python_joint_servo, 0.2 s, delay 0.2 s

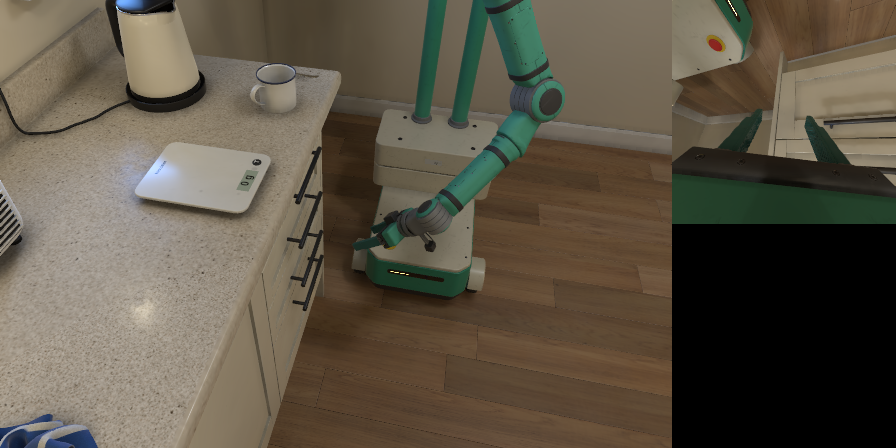R joints -88 35 140 85 -79 -54 103, 256 -160 257, -27 -65 -71, 91 -42 4, 80. Camera 1335 -17 1394, -69 -15 -71, -22 98 0
arm.servo_j([-1.539, 0.608, 2.446, 1.479, -1.384, -0.949, 1.802])
arm.gripper.move(0.080)

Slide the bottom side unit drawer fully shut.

finish()
